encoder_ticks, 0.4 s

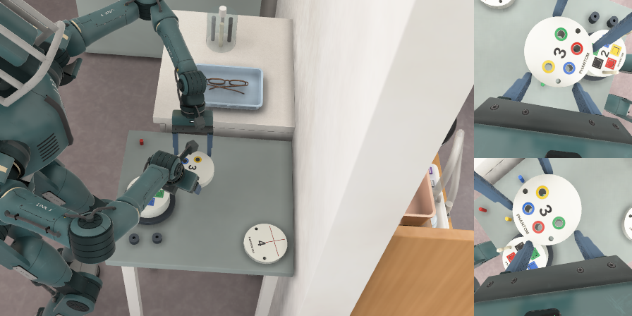R joints 107 26 -114 106 -81 46 3, 450 1 934, 14 39 -91, 95 -30 1, 81. L joints 99 46 -104 107 -77 59 -26, 459 113 935, 7 -39 -92, -99 -14 -2, 81. Torso joints 369. Base. Camera 616 -941 2347, -2 60 -80, 99 12 7
3265,2343,752,3250,1122,2575,2087,81,3171,2576,861,3265,1168,2715,1755,81,369,0,0,2048

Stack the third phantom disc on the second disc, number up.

3343,2460,712,3488,1046,2552,2204,80,3221,2554,839,3464,1082,2665,2005,80,368,0,0,2048
